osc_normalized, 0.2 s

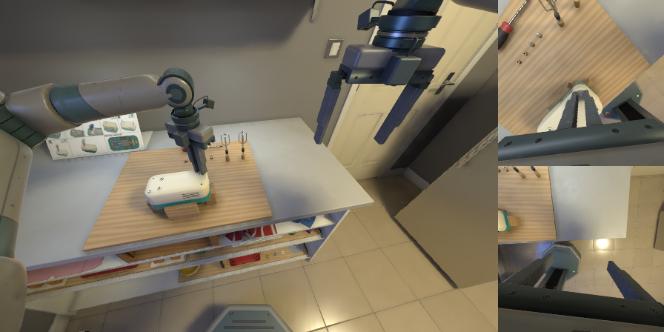R 451 -225 1194, 0 0 -100, 0 -100 0, 128. L 533 162 1013, 0 0 -100, -45 -89 0, 14. Base. Camera 138 0 1401, 73 0 -69, 0 -100 0

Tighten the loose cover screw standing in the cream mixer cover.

[0.000, 0.000, 0.000, 0.000, 0.000, 0.000, -1.00, -0.001, -0.001, -0.002, 0.000, 0.002, -0.194, 0.99, 0.000, 0.000, 0.000]
